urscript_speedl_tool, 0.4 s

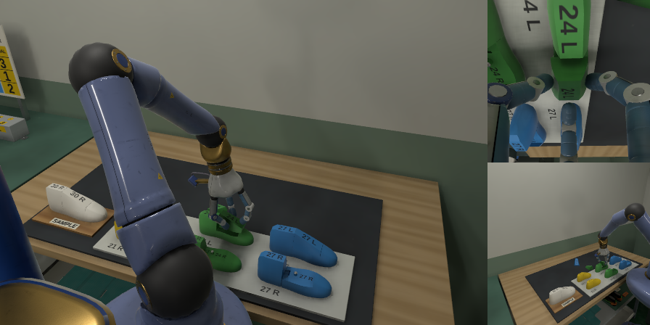R -26 649 783, 20 98 -8, 77 -11 63, 36, tips 0 -28 147, 25 14 146, -19 12 145. Base. Camera 731, 0 52 85, 100 0 0

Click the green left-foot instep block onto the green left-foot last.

speedl(in_tool([0.024, -0.009, 0.008, 0.01, -0.02, 0.00]), a=5)
rq_move(217)
set_thumb([0.000, 0.000, 0.000])
set_index([0.000, 0.000, 0.000])
set_middle([0.000, 0.000, 0.000])
set_base([0.000, 0.000, 0.000])
